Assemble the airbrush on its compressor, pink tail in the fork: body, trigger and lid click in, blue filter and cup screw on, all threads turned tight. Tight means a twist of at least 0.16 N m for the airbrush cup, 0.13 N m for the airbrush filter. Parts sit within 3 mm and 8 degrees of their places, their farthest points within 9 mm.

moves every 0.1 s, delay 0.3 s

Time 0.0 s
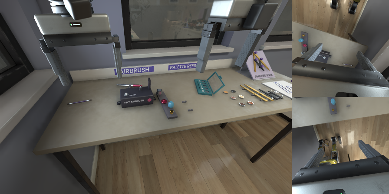C537 R546530319499600500596501529110e601484273 L469536313500600500404500471110e415492266 E483537

hold
B500500498
B501500493
B503500485
B505500478
B506500471
R501500500 B507500464
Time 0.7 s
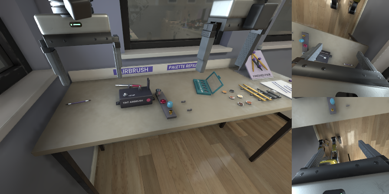C537 R546530319499600500596501529110e601484273 L469535313500600500404500471110e415492267 E483537

L501500500 B509500457
B510499451
B511499445
B512499440
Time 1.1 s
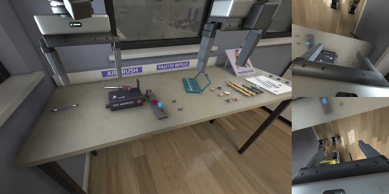C537 R546530319499600500596501529110e601485273 L469535313500600500404500471110e415492267 E483537

B513499435
R500500500 B513499431
B514499427
R501500499 L501500500 B515499424
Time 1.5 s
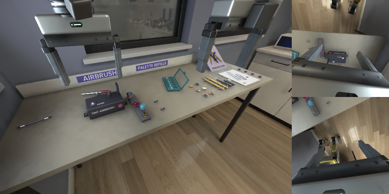C537 R546530319499600500596501529110e601485273 L469536313500600500404500471110e415492267 E483537

B516499421
B516499419
B516499418
B516499417
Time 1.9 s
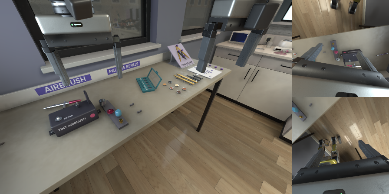C537 R546530318499600500596501529110e601485272 L469536313500600500404500471110e415492267 E483537

B517499417
B517499418
B516499420
B515499422
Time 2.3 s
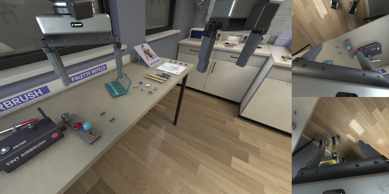C537 R546530318499600500596501529110e601485272 L469536313500600500404500471110e415492267 E483537

B515499424
B514499427
B514499431
B513499436
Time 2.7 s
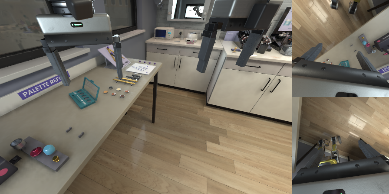C537 R546530318499600500596501529110e601485273 L469536313500600500404500471110e415492267 E483537

B512499441
B510499446
B509500452
R499500500 B508500459
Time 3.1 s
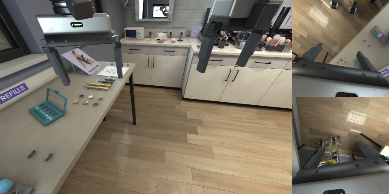C537 R546530318499600500596501529110e601485272 L469536313500600499404500471110e415492267 E483537

B507500465
L499500500 B506500471
B505500479
B503500486
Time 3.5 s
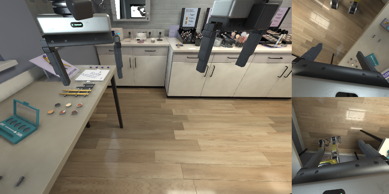C537 R546530318499600500596501529110e601485273 L469536313500600500404500471110e415492267 E483537

R499500500 L499500500
B506500498
B519500500
B535500500
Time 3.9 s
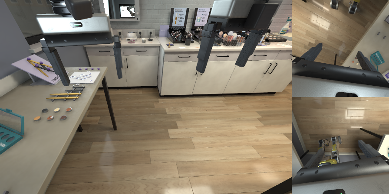C537 R546530318499600500596501529110e601485273 L469536313500600500404500471110e415492266 E483537

B547500499
L499501502 B552500499
R500500501 B550500499
B542500499
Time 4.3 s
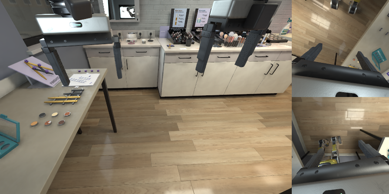C537 R546530318499600500596501529110e601485273 L469536313500600500404500471110e415492267 E483537

B529500499
B513500500
B501500504
B497500512
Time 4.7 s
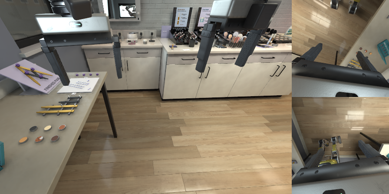C537 R546530319500600499596501529110e601484272 L469536313500600499404500471110e415492266 E483537

B498500522
B500500531
B501500539
R499500500 L499500499 B501500547
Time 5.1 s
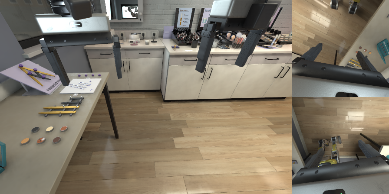C537 R546530319499600500596501529110e601485273 L469535313500600500404500471110e415492267 E483537

B500500555
L499500500 B500500561
B500500566
B500499571
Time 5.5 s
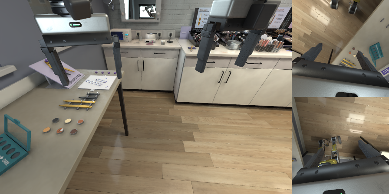C537 R546530319499600500596501529110e601484273 L468536313500600500404500471110e415492266 E483537

B500499576
B500500578
R499500500 B500501580
B500500580
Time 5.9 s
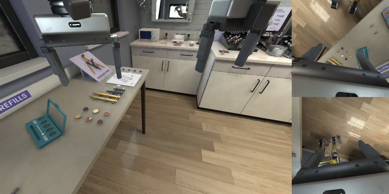C537 R546530319499600500596501529110e601484273 L468536313500600500404500471110e414492266 E483537

B500500580
B500500578
B500500576
B500500572
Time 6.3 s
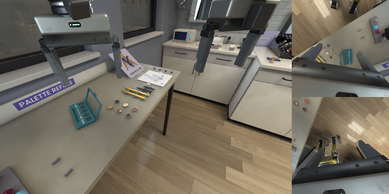C537 R545530319500600500596501529110e601484273 L468536313500600500404500471110e414492266 E483537

B500500568
B500500562
B500500555
B500500548
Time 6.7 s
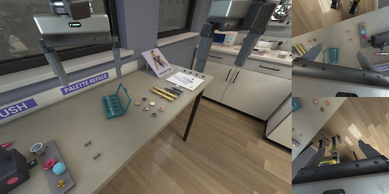C537 R546530319500600500596501529110e601484273 L468536313500600500404500471110e415492266 E483537

R501500500 B500500540
B500500532
B500500523
R501500499 L501500500 B500500514
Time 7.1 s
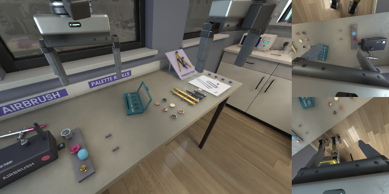C537 R546530319500600500596500529110e601484273 L468536313500600500404500471110e415492266 E483537

hold
hold
hold
hold
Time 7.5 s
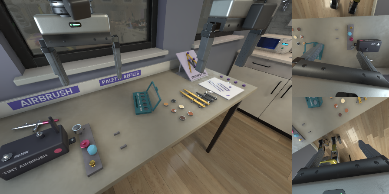C537 R546530319499600500596501529110e601484273 L469536313500600500404500471110e415492266 E483537

hold
E510502
E534506
E567511
E598516
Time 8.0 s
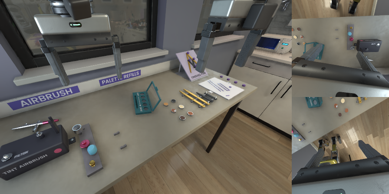C537 R547530318499600500596501528110e601484272 L469536313500600500404500471110e415492267 E484537

E620520
E627521
E617519
E591515
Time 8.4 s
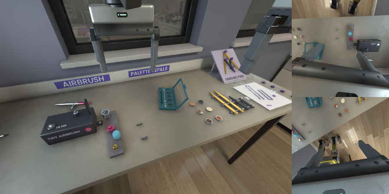C540 R576528296499600500600501493110e610483234 L501534319500600500400500507110e434491295 E504540

E556509
hold
hold
hold
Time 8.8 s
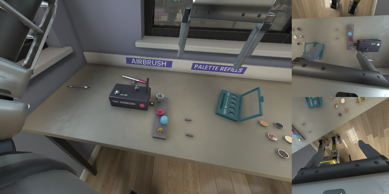C544 R597527259499600500587501451110e603482187 L540533311500600500413500549110e469489317 E529544

hold
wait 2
L498505500500498500460
L496511501500496500460
L493521502500493500460
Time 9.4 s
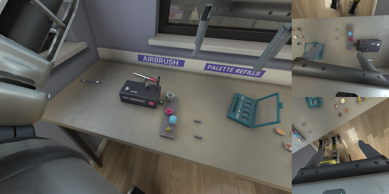C545 R598527256499600500586501448110e601481184 L542533309500600500414500552110e472489318 E531545

L490531503500490500478
L487541503500487500500
L485546504500484500500e485512510
L484548504500483500500e486512509
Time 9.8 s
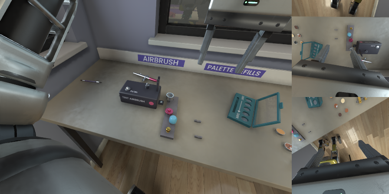C545 R598527256499600500586501448110e601481184 L540539310500600500410500544048e469492321 E531545

L484548504500483500500e488513509
L485549504500484500500
L485548504500484500500
L486544503500486500500
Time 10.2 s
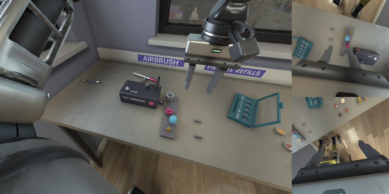C545 R598527256499600500586501448110e601481184 L534560311500600500402500522048e463498326 E531545

L488537503500488499500
L492528502500492499500
L496519501500495500500e501505502
L499511500
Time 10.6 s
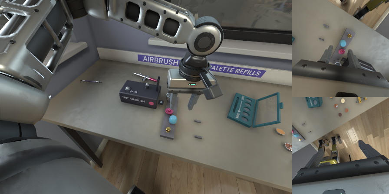C545 R598527256499600500586501448110e601481184 L527580313500600500400500499048e460505329 E531545

L500505500
hold
hold
hold
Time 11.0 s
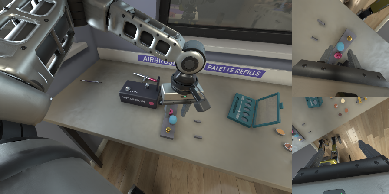C545 R598527256499600500586501448110e601481184 L526588313500600500400500492048e460507330 E531545

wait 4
L500503501
L500506501
L500511501
L500515500
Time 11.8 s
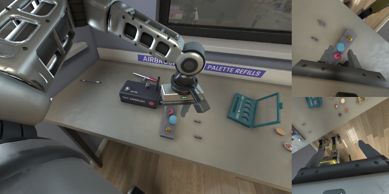C545 R598527256499600500586501448110e601481184 L526588313500600500400500493048e460508330 E531545

L500515500
L500512500
L500507500
L500503500
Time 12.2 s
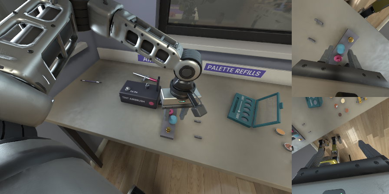C545 R598527256499600500586501448110e601481184 L526594314500600500400500493048e461510331 E531545

hold
hold
L500500500500500500476
hold
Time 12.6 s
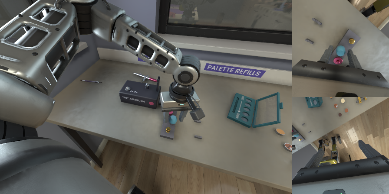C545 R598527256500600500586501448110e601481184 L526596314500600500400500493048e462512331 E531545

hold
hold
hold
L500500500500500500496
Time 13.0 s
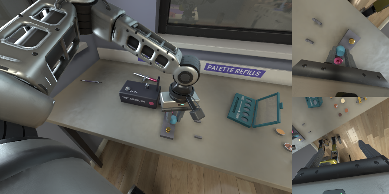C545 R598527256500600500586501448110e601481184 L526596314500600500400500493027e462512331 E531545

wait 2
L500497500
L500494500
L499488500
L498483501500498500500
L494479505500493500500e488488497
L487478510500487500500e481486496
L477479517500478500500e470488496
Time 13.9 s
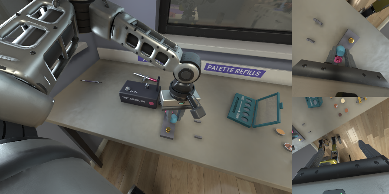C545 R598527256499600500586501448110e601481184 L525592314500600500400500492027e460509331 E531545

L469480524500470500500e461493496
L463482528499464501500e457495494
L460483530499461501500e457496491
L460483530500460500500
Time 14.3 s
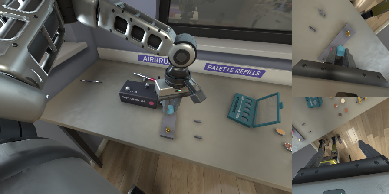C545 R598527256499600500586501448110e601481184 L516581321501600500408501461027e447504329 E531545

L460482530501461500500
L460482531500461501500
L461483531500461501500
L465487527500465501500e472512490
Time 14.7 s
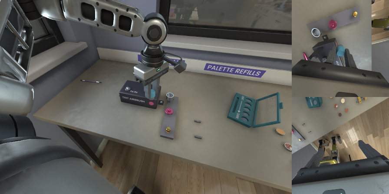C545 R598527256499600500586501448110e601482184 L501575332501600500440500420027e428504324 E531545

L470490522500471501500
L479496516500480501500
L488500510501488500500
L495503505501494500500
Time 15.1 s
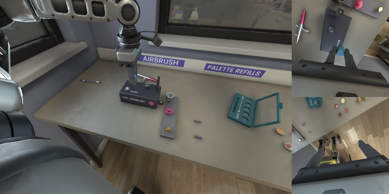C545 R598527256499600500585501448110e601481184 L484568345500600499492499400027e416509320 E531545

L499503501
L501502500
hold
hold
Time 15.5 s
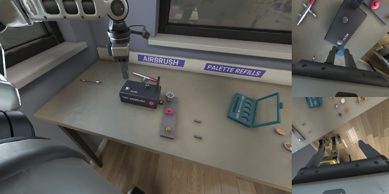C545 R598527256499600500586501448110e601481184 L479568349500600500509500400027e414510319 E531545

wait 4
L500504500500499500492
L499509500500498500500
L499515500500496500500
L499520500500495500500
